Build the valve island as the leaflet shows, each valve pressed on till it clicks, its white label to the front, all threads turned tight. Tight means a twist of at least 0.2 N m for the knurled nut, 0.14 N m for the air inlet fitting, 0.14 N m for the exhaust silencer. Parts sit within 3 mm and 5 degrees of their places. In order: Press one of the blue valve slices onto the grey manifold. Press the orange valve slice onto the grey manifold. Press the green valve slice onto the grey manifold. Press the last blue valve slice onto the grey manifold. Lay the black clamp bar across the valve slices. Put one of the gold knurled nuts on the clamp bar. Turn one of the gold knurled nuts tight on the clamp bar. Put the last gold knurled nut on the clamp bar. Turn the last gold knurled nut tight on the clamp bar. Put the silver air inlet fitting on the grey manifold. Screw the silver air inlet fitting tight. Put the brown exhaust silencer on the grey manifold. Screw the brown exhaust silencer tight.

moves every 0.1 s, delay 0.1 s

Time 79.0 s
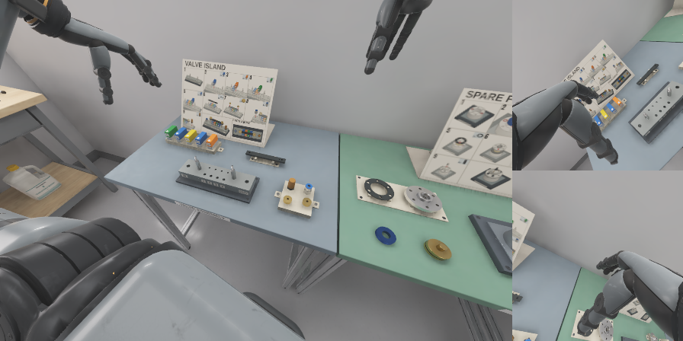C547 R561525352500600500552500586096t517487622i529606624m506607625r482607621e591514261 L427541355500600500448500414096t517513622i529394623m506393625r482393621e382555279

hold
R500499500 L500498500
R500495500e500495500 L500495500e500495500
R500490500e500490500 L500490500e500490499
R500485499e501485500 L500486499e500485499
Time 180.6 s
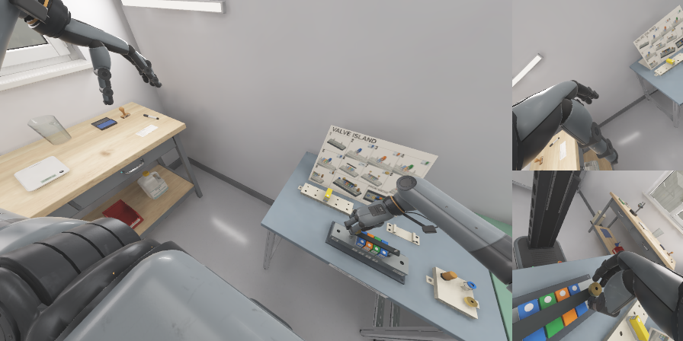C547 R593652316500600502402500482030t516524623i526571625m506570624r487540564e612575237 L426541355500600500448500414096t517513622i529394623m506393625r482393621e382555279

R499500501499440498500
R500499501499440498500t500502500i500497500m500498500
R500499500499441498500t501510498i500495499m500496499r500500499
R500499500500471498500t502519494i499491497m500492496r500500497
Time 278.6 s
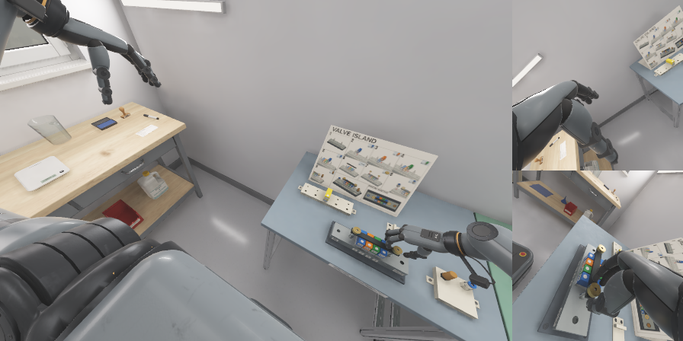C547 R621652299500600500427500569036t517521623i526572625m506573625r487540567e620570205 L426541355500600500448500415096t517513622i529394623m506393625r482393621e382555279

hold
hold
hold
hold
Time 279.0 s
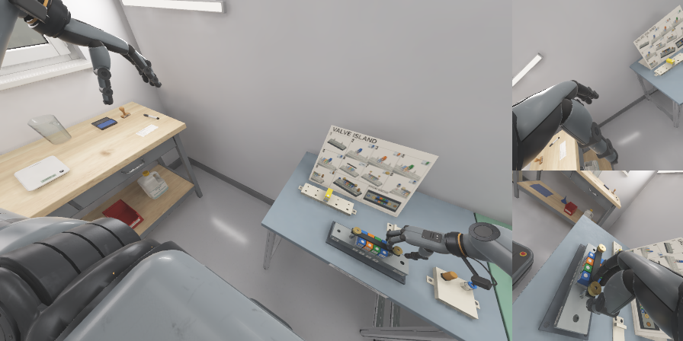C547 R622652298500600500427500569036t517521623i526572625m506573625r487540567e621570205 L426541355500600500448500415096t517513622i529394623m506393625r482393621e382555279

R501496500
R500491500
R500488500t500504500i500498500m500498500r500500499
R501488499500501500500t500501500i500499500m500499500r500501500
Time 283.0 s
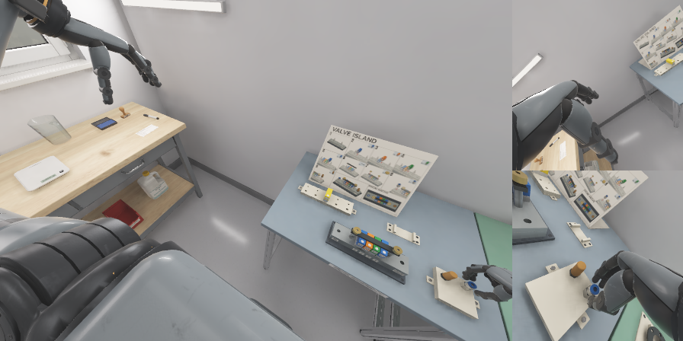C547 R678665274501600501513499599024t517526623i525567625m506567625r487540567e619573199 L426541355500600500448500415096t517513622i529394623m506393625r482393621e382555279

Ri500495500m500495500
Rt500504500i500495500m500495500
R500500500t500504500i500499500m500495500
Rt500499500m500495500
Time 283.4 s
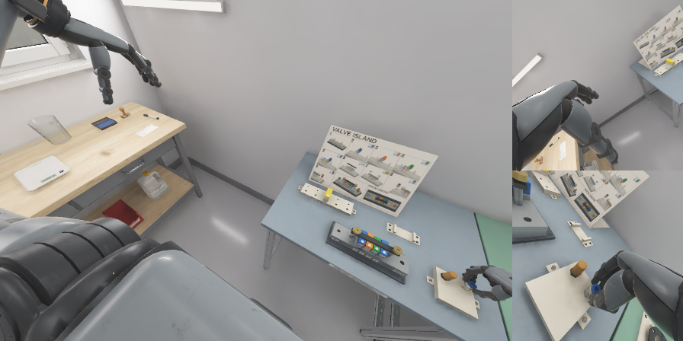C547 R678666275501600501513499599016t517529624i525563625m506560625r487540567e619574200 L426541355500600500448500415096t517513622i529394623m506393625r482393621e382555279

Rt500501500i500498500m500499500
Rt501508498i499494498m500497498r500500499
Rt502515496i499492498m500496497r500500497
Rm500495498
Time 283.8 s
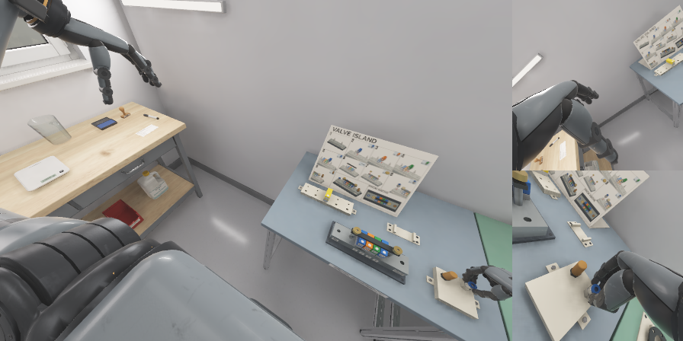C547 R678666275501600501513499599014t517530624i525561625m506558624r487540566e619574200 L426541355500600500448500415096t517513622i529394623m506393625r482393621e382555279

Rt501514496i499492498m500495498r500500497
R500499500r500500497
R500497500t501514496i499491497r500500497
R500491500t502514496r500500497
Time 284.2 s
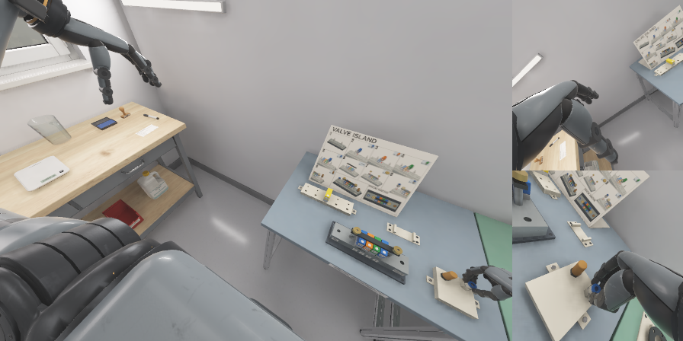C547 R678666275501600501513499599012t516531623i525562625m506558624r487540562e619574200 L426541355500600500448500415096t517513622i529394623m506393625r482393621e382555279

R500485500m500494497r500500497e503486495
R499475500t503515495
R498466501500499501500i499491497r500501498
R493461503500493501500t503516495
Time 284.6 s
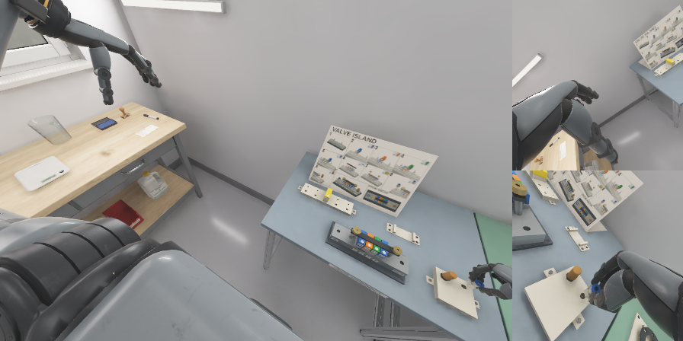C547 R678658275501600501513499599012t516531623i525561625m506558624r487540559e620569197 L426541355500600500448500415096t517513622i529394623m506393625r482393621e382555279

R487459507500486500500t502517495i499490497r500501499
R477464512500477500500i499489496m500493497r500501499
R469472516500468501500t502518494r500501499
R460483521499459501500r500501499e503505520
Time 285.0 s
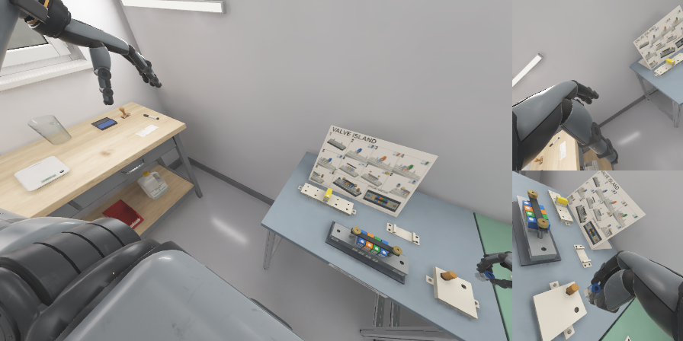C547 R671642278501600501488499599012t516531623i525561625m506558624r487542557e621561194 L426541355500600500448500415096t517513622i529394623m506393625r482393621e382556279

R454492524499453501500t503518494e502511529
R450497526500449501500e501514537
R450499526500448501500e499515544
R449500527499448501500e495513547
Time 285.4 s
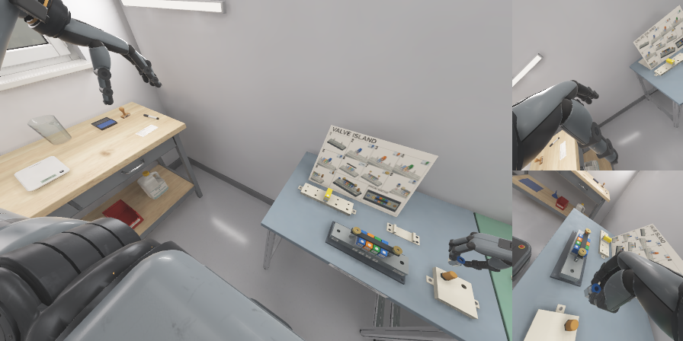C547 R651639288500600501427500568012t516532623i525561625m506558624r486542556e621565204 L426541355500600500448500415096t517513622i529394623m506393625r482393621e382555279

R448501526499448501500e492511549
R448500526499448500500e489510550
R448500526500448500500e487507553
R448500527500448500500
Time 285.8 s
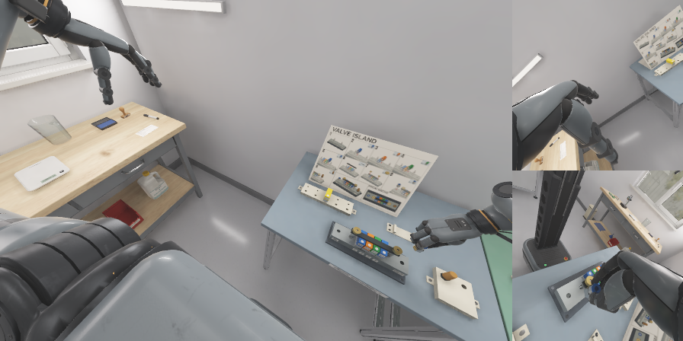C547 R630639299500600500400500499012t516532623i525561625m506558624r486542556e619570223 L426541355500600500448500415096t517513622i529394623m506393625r482393621e382555279

R448500526499448500500
R448500526499448500500e475501549
R448499526500448500500e475491548
R449499525500449500500e474482546
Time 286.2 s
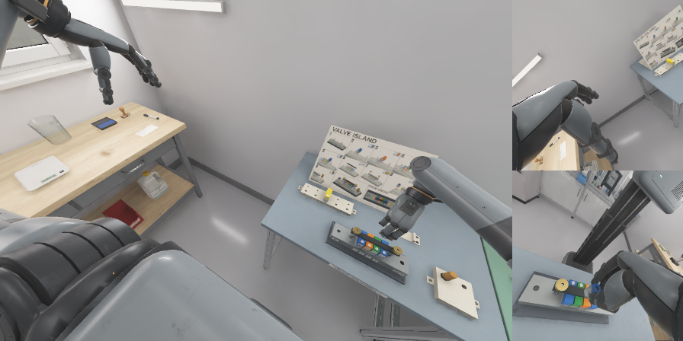C547 R608639310500600500429500430012t516532623i525561625m506558624r486542556e611571244 L426541355500600500448500415096t517513622i529394623m506393625r482393621e382555279

R452499524500452499500e472480542
R459500520500459499500e474486532
R467502516500466500500e476489526
R477507511500475500500e481494518
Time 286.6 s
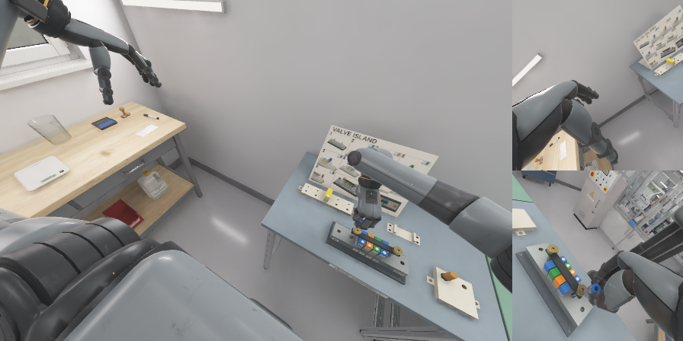C547 R590639320501600500487500401012t516532623i525561625m506558624r486542556e600564261 L427541355500600500448500414096t517513622i529394623m506393625r482393621e382555279

R485513507500484500500
R492521503500492500500
R498526501
R500527500
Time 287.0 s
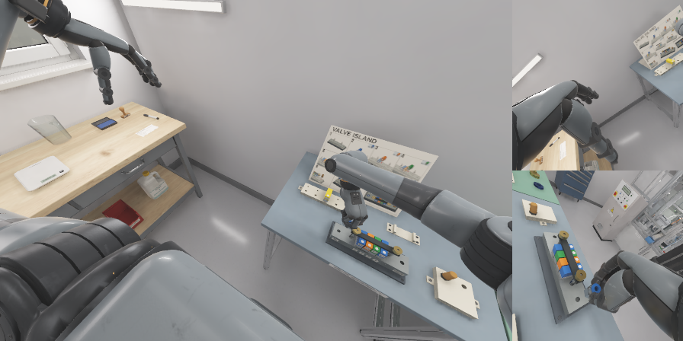C547 R584646323501600500509500400012t516532623i525561625m506558624r486542556e592565267 L426541355500600500448500415096t517513622i529394623m506393625r482393621e382555279

R500525500
R499519500
R500512499
R500505499
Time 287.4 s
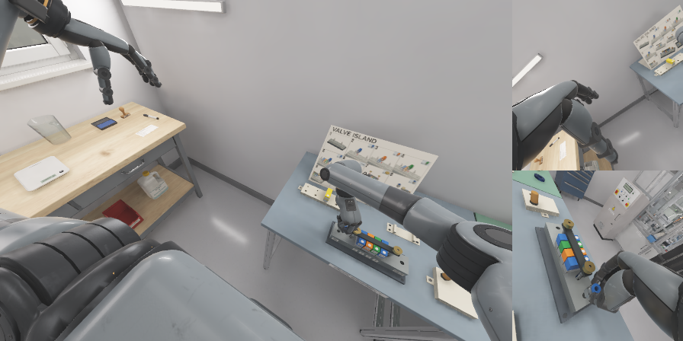C547 R584655323501600500508500400012t516532623i525561625m506558624r486542556e588571268 L426541355500600500448500415096t517513622i529394623m506393625r482393621e382555279

hold
hold
R500500500
R500501500
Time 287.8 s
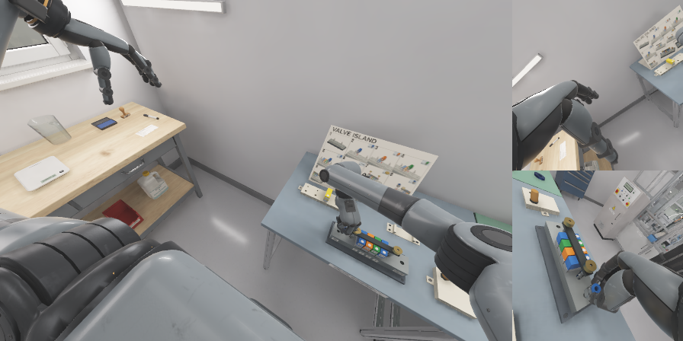C547 R584656323501600500508500400012t516532623i525561625m506558624r486542556e587572268 L426541355500600500448500415096t517513622i529394623m506393625r482393621e382555279

R500502500
R499503499
R499503499501500501500
R500504499
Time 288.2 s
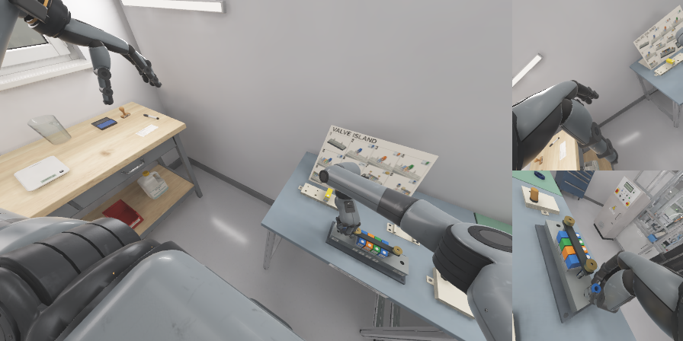C547 R584657322501600500508500400012t516532623i525561625m506558624r486542556e587572268 L426541355500600500448500415096t517513622i529394623m506393625r482393621e382555279

R500504499
R499505499
R500504500
R500503500
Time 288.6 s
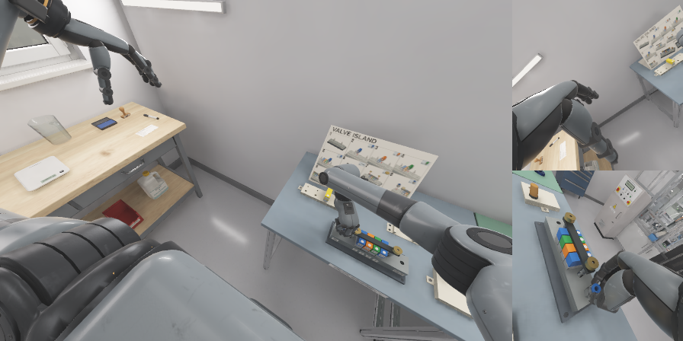C547 R583659322500600501508501400012t516532623i525561625m506558624r486542556e587573268 L426541355500600500448500415096t517513622i529394623m506393625r482393621e382555279

hold
R500501500
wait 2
R500501500500522500500t504522493i499487496m500492497e498501500
R500501500500545501500t504522492i499486495r500501500
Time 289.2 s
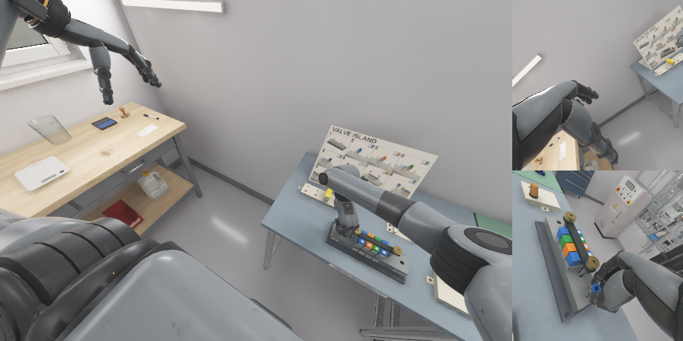C547 R583660322500600501508501400012t516532623i525561625m506558624r486542556e587574268 L426541355500600500448500415096t517513622i529394623m506393625r482393621e382555279

R500501500500554501500
R500501500500554501500t504522492m500492496e520502486
R500501500500554501500
R500501500500555501500t503517494i499489496m500494497
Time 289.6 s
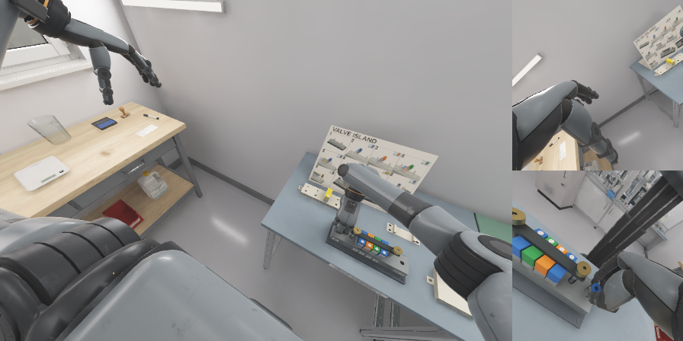C547 R583660322500600501441501419011t517532623i525561625m506557624r486543556e590575265 L426541355500600500448500415096t517513622i529394623m506393625r482393621e382555279

R500501500501555501500t501506498i500496499m500498499e540501462
R500501500501551501500t500499500i500501500m500501500
R500500500500532501500i500502500m500502500
R500500500500512501500t500499500i500502500m500502500
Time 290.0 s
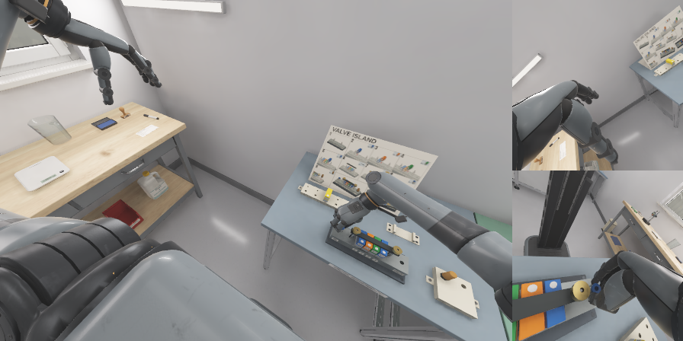C547 R584660323501600501401501485013t517530623i525562625m506558624r486543556e605575250 L426541355500600500448500415096t517513622i529394623m506393625r482393621e382556279

Rt500499500i500502500m500502500
Rt500495500i500505500m500507500r500499502
Rt501495500m500508501r500499505
Rt501497500r500499505
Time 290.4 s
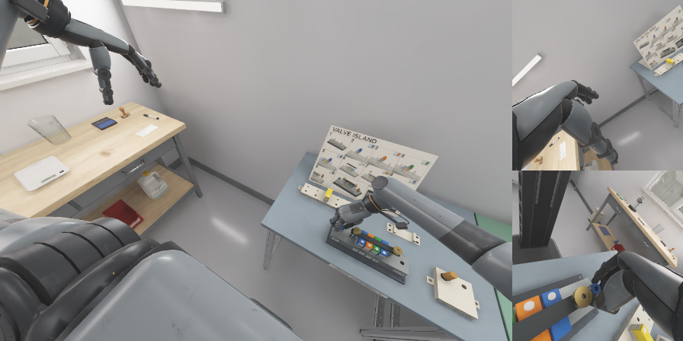C547 R584660322500600501400500496020t516528623i525565625m506562624r486543557e607575247 L426541355500600500448500414096t517513622i529394623m506393625r482393621e382555279

R501500499500493500500t500501500r500499505
R502499499500473500500t500501500m500501500r500499505e483500523
R502498500500455500500r500499504
R500498501500448499500r500499503
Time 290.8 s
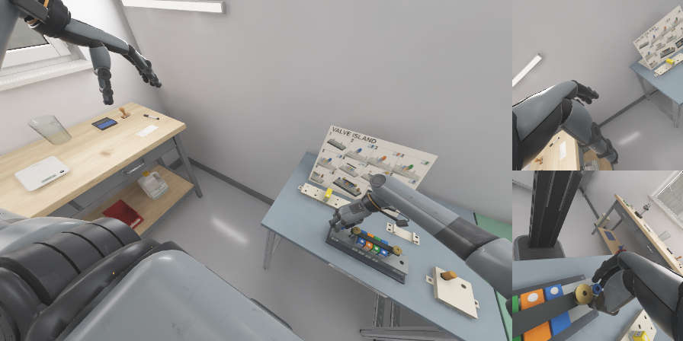C547 R584660322500600501402500479026t517525623i525568625m506568625r487541564e604575252 L426541355500600500448500415096t517513622i529394623m506393625r482393621e382556280

R498499501500446499500e462497536
R499499501500445499500
R499498500500445498500t500504500i500496500m500496500
R499499500500445498500t500505500i499494500m500495500
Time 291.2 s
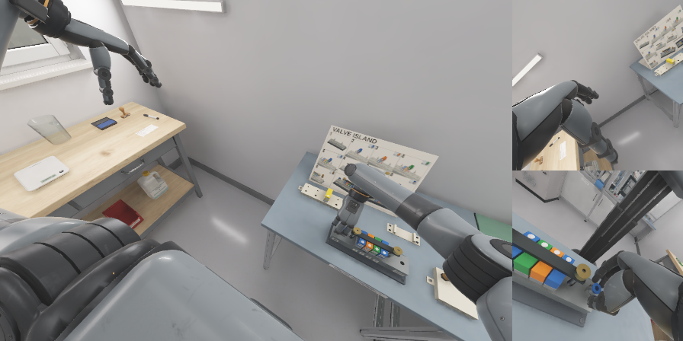C547 R584660322499600502446501416026t517526623i525568625m506568625r487540566e590575265 L427541355500600500448500414096t517513622i529394623m506393625r482393621e382555279

R500500500500459498500m500495500e495495506
R500500500499499499500t500501500i500499500m500499500
R501500500500536500500t501508498i500495498m500496498r500500499
R501501500500552501500t502517494i499490496m500492496r500500497
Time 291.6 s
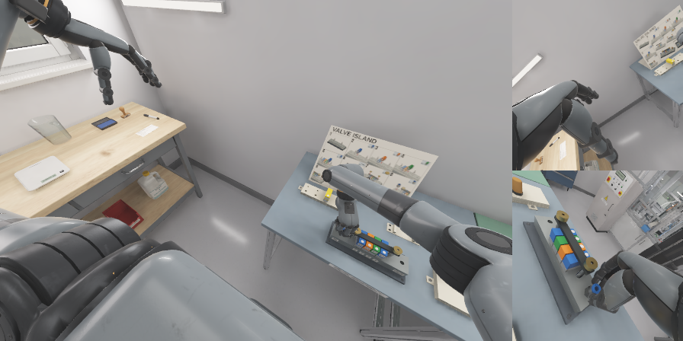C547 R584659323500600501490501401017t517530623i525564625m506563625r487540567e586574268 L426541355500600500448500415096t517513622i529394623m506393625r482393621e382555279

R502501499500554501500t502521492i499488496m500490495e523501484
R501500499500554501500t502520492i499488496m500491496r500500497
R501500499500554501500t502513496i499492498m500494498r500500499
R501500499500554501500t501503500i500498500m500499500r500500501e539499460
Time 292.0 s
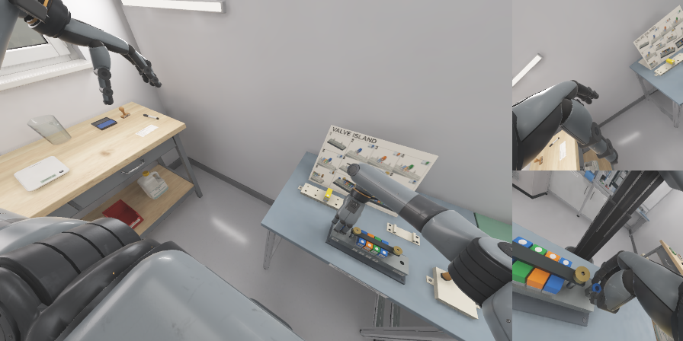C547 R584659322501600501423501436012t516533622i525563624m506561623r487540563e595575261 L426541355500600500448500415096t517513622i529394623m506393625r482393621e382555279

R501500499500541501500t501499500i500501500m500501500
R500500499501501501500t500498500i500501500m500501500
R500500500501464500500t500498500i500502500m500501500
R499501502500448499500t500498500m500501500e462499540
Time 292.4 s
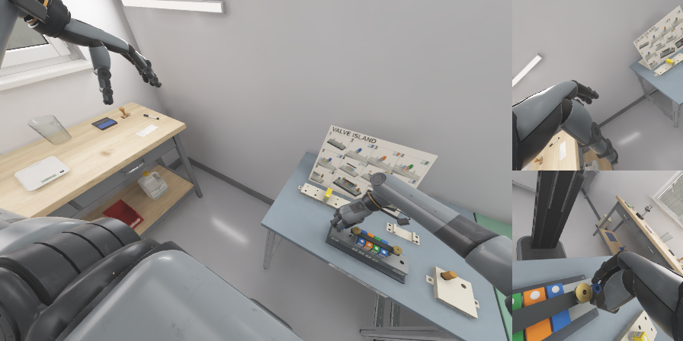C547 R584659323500600501402500478016t517531623i525565625m506563624r487540564e604575252 L426541355500600500448500415096t517513622i529394623m506393625r482393621e382555280

R499500502500445499500m500501499
R499499500500445499500
R499499499500445499500t500502501i500499500m500498501r500500502
R500499499500445498500t501504499i500497499m500499500e485494512
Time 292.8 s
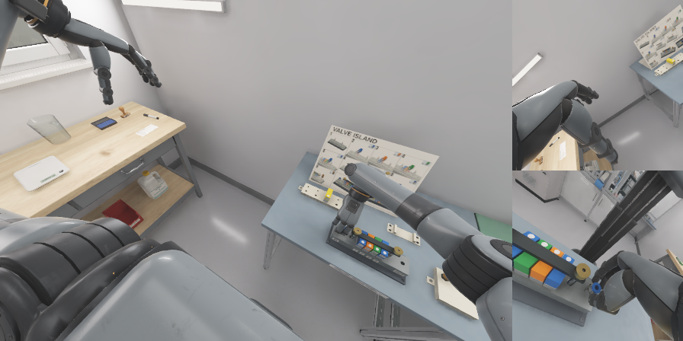C547 R584659322499600502446501416019t517530623i525566625m506564623r487540564e590575264 L427541355500600500448500414096t517513622i529394623m506393625r482393621e382555279

R500500500500458498500t502516496i499490498m500493498r500500499
R500500500500498499500t503528489i499484495m500487494r500500497
R500500500500535500500t503530487i499484494m500486494
R501501499500552501500t503527488m500488495r500500497
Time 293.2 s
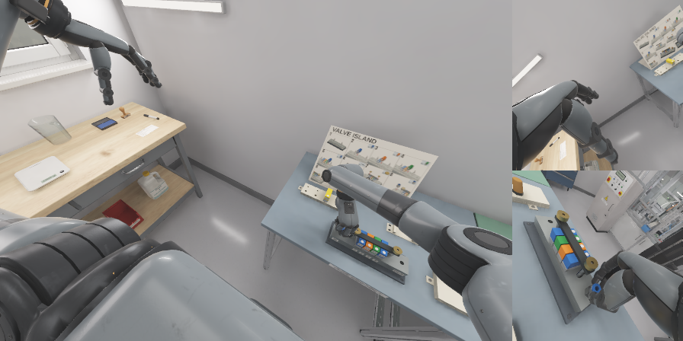C547 R584659323500600502490502401012t517534623i525563624m506561623r487540564e586574268 L426541355500600500448500415096t517513622i529394623m506393625r482393621e382556279

R501501499500554501500t504525489i499486495r500500497e522501485
R500501499500554501500t503522491i499488496m500489496
R500501499500554501500t502514496i499492498m500493498
R500501499500554501500t500504499i500498499m500498499r500500501e540500459
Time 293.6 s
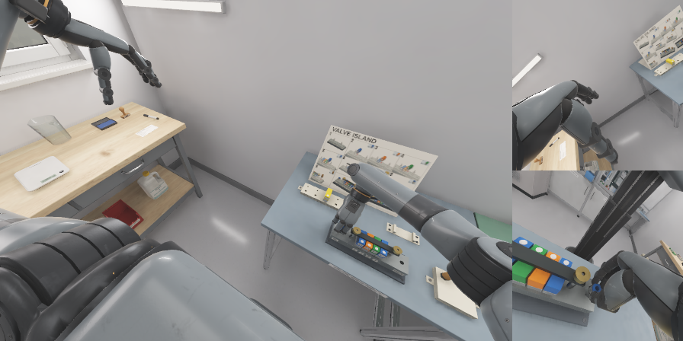C547 R584659323501600501423501436012t516534622i525562624m506561623r487540561e594575262 L426541355500600500448500415096t517513622i529394623m506393625r482393621e382555279

R500500499500541501500t500499500i500501500m500501500
R500501500501501501500t500499500i500501500m500502500
R500501501501464500500t501499500i500502500m500502500r500500501
R499501502500448499500t500498500i500502500e462499540
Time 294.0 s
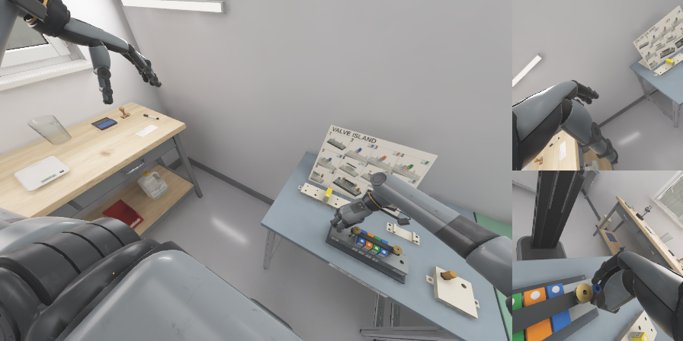C547 R584659323500600501402500478016t516532623i525564624m506564624r487540561e604575252 L426540355500600500448500415096t517513622i529394623m506393625r482393621e382555280

R498500502500445499500t500498500i500502500m500502500
R499499501500445499500t500498500
R500499499500445498500t501502501i500497501m500497501r500500505e474496519
R500498499500445498500
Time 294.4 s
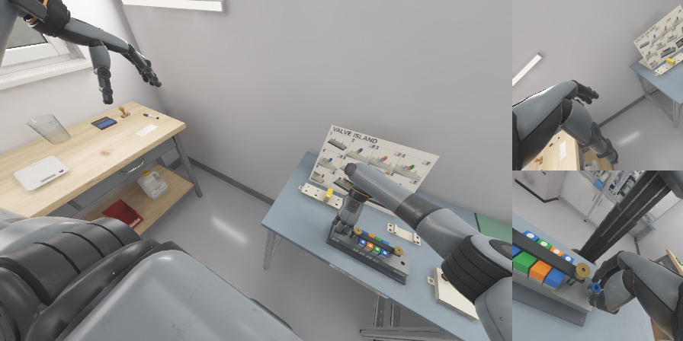C547 R584659322499600501445501416020t516530623i525567624m506566624r487540562e590575265 L427541355500600500448500414096t517513622i529394623m506393625r482393621e382555279

R500499499500458499500t501500500i500499500m500500501
R500500500500498499500t501509497i500495498m500496498r500500499
R501501500500535500500t501517495i499491497m500493497r500500497
R501501500500551501500t501515496e511502493
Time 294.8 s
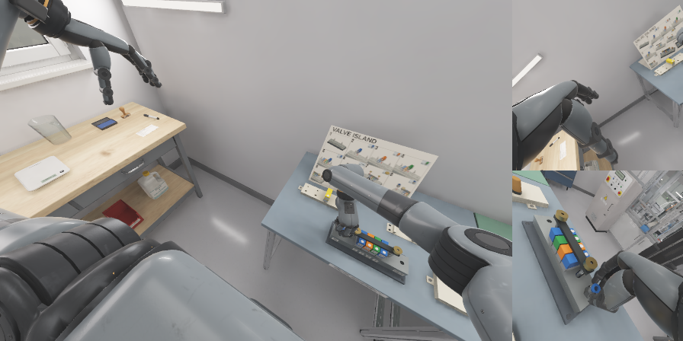C547 R584659323500600502490502401016t517531623i525564625m506563625r487540566e587574268 L426541355500600500448500415096t517513622i529394623m506393625r482393621e382555279

R502500499500554501500t503519494i499489497m500493497r500500497
R501500498500554501500t503517494m500494497r500500497
R501500498500554501500t502511497i499493498m500496498r500500499e538502467
R501500498500554501500t501503500i500499500m500499500r500500501
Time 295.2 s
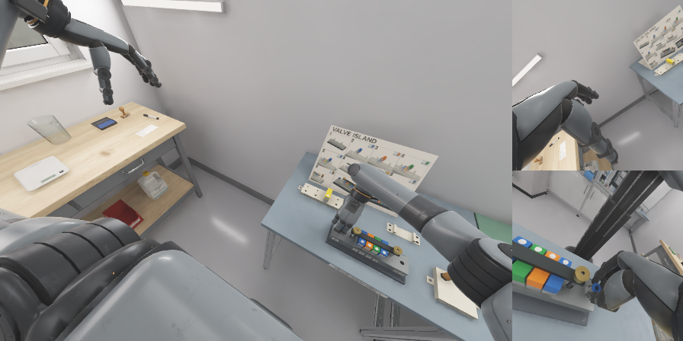C547 R584659322500600501423501437012t516533623i525563625m506561623r487540562e595575261 L426541355500600500448500415096t517513622i529394623m506393625r482393621e382555279

R501500498500541501500t500499500i500501500m500501500r500500502
R500500499500501501500t500499500i500502500m500502500e501499499
R500501500501464500500t501498500i500502500m500502500e476499530
R499501502501447499500t501498500i500503500m500501500
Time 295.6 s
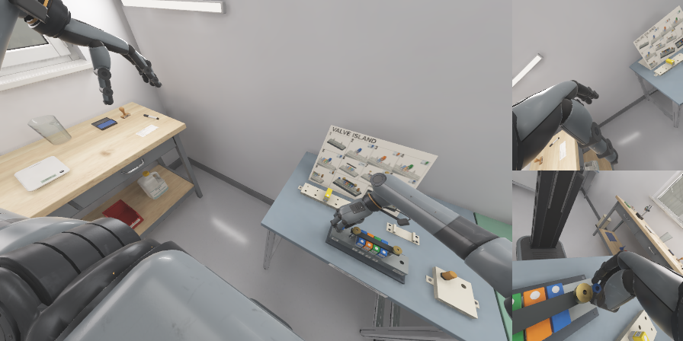C547 R584659323500600501402500479016t515532623i525565625m506563624r487540564e604575252 L426541355500600500448500415096t517513622i529394623m506393625r482393621e382555280

R498500502500445499500t500497500m500502500
R499499500499445499500
R500499499500444499500t501502500i500495500m500497500r500500503e474495520
R500499499500444498500t501507499i500496499m500498500
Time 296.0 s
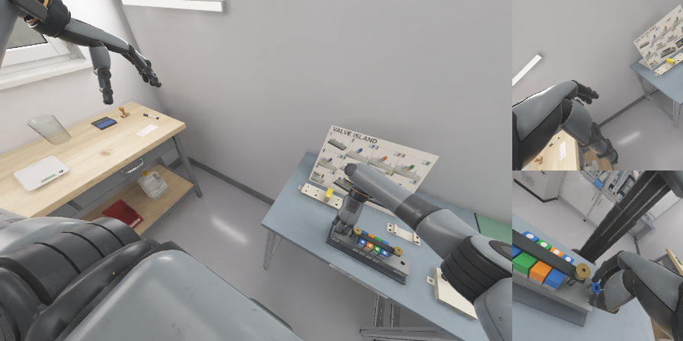C547 R584659322499600501445501416022t516529623i525568625m506565624r487540564e590575265 L427541355500600500448500414096t517513622i529394623m506393625r482393621e382555279

R500499500500458498500t501500500i500498499m500500501
R499500500500498499500t500503500i500498500m500499500
R500501500500535500500t501513496i499492498m500494497r500500498
R502501499500551501500t502524491i499487496m500489495r500500497e511503492
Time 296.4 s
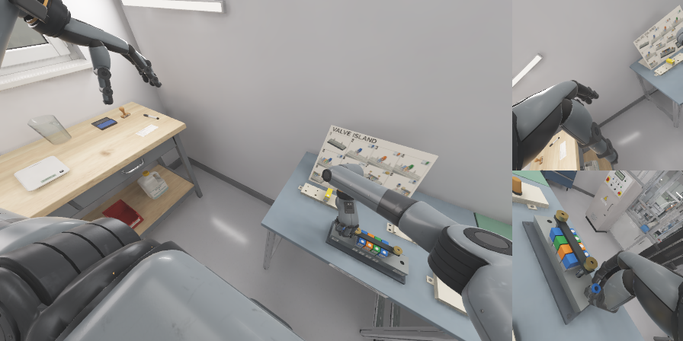C547 R584659323500600501490501401017t517531623i525565624m506564625r487540567e586574268 L426541355500600500448500415096t517513622i529394623m506393625r482393621e382555279

R502501499500554501500t504525490i499486495m500489495r500500497
R501500499500554501500t504522492i499487496m500491497r500500497
R501500498500554501500t503514496i499492498m500494498r500500499e539500466
R501500498500554501500t500503499i500498499m500499499r500500501
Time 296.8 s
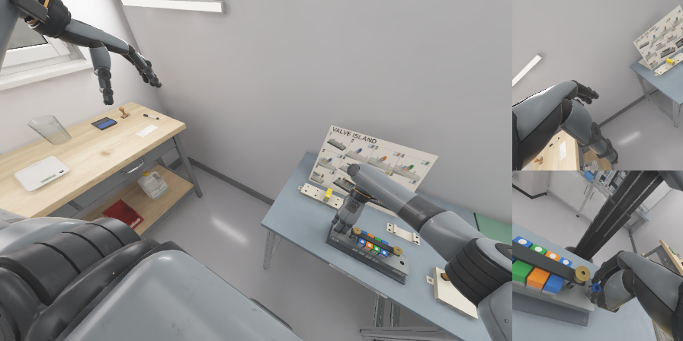C547 R584660322501600501423501436012t516534623i525563624m506561623r487540563e594576261 L426541355500600500448500415096t517513622i529394623m506393625r482393621e382556279

R501500499500541501500t500499500i500501500m500501500r500500502
R500500499501501501500t500499500i500501500m500502500
R500501500501464500500t501498500i500502500m500502500
R499501501500447499500t500498500i500502500e462498541
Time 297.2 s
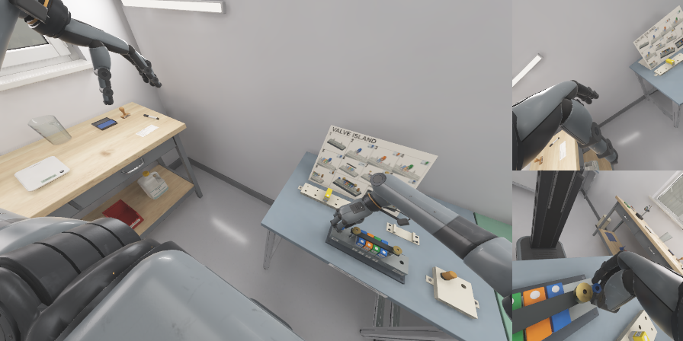C547 R584660323500600501402500479016t515532623i525565625m506564624r487540564e604576252 L426541355500600500448500415096t517513622i529394623m506393625r482393621e382556280

R498500502500445499500t500498500i500502500m500501500
R499498501500445499500
R499499499500445499500t500498500m500501500r500500501
R500499499501445498500t501497500m500502500e488494511
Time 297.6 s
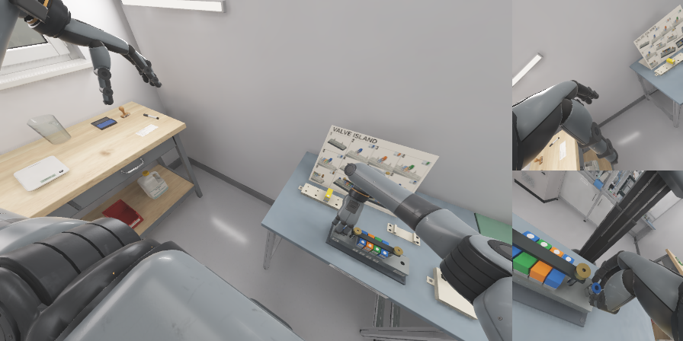C547 R584660322499600501445500416020t515530623i525567624m506565624r487540564e590575265 L427541355500600500448500414096t517513622i529394623m506393625r482393621e382555279

R500499500501451498500r500500502
R500500500500471499500i500501500
Rt501499501m500501501
hold
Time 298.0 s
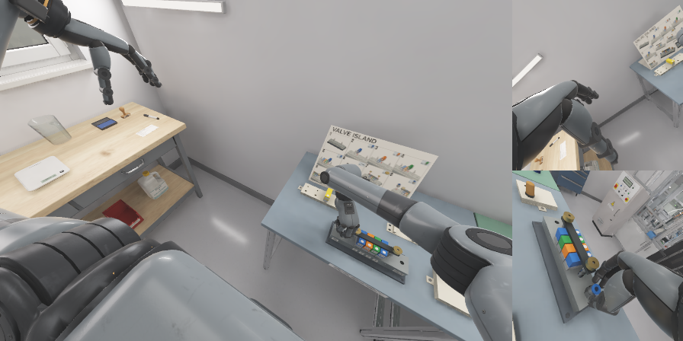C547 R584659323500600502507502400024t516527623i525567624m506567624r487540566e587574268 L426541355500600500448500415096t517513622i529394623m506393625r482393621e382555279

Rt500499500
R500500500t500504500i500497500m500496500
R499500500500499499500t500506500i500496500m500495500
Rt500505500i500495500m500495500
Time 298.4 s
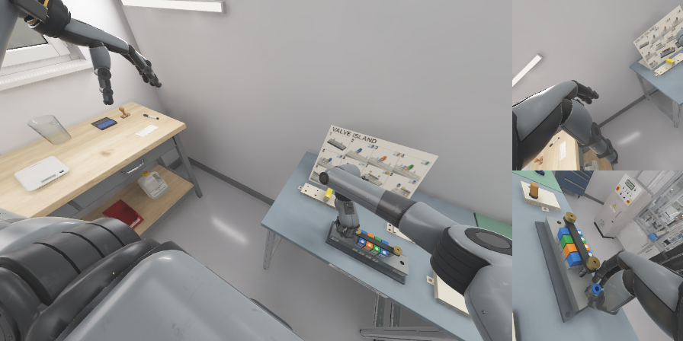C547 R584659323500600501508501400024t517527624i525567625m506567625r487540567e586574268 L426541355500600500448500415096t517513622i529394623m506393625r482393621e382555279

R499500500499500500500t500502500i500499500m500499500
R500500500499508500500t501509497i500496499m500496498r500500499
R500500500500527500500t501514496i499493498m500494497r500500497
R501500499501545500500t501507498i500496499m500497499
